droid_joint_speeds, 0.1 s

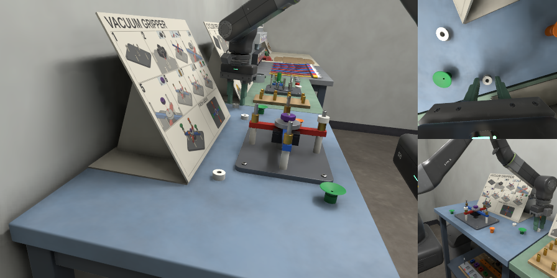R joints 17 58 64 0 58 -97, 629 -249 24, 0 0 -100, 98 -18 0, 35. Torso joints 469. Camera 426 703 257, 27 -89 -36, -95 -31 5

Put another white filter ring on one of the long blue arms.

[0.00, 0.03, 0.01, 0.00, -0.04, 0.00, 0.68, 0.000]
